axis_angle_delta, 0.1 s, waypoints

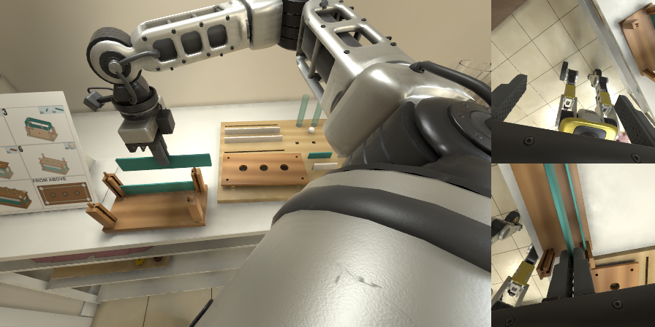R 422 -164 1022, -1 0 -100, 71 -71 0, 4. L 365 171 1254, 0 0 -100, 0 -100 0, 110. Base. Head -49 48. Camera 92 -60 1333, 44 -51 -74, -76 -65 0

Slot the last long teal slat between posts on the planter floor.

right position: -0.9 7.2 1.0; rotation: 0.18 -0.09 -0.98 1.1; gripper: 0.0
left position: 0.1 0.0 0.0
head: -0.3 -0.1
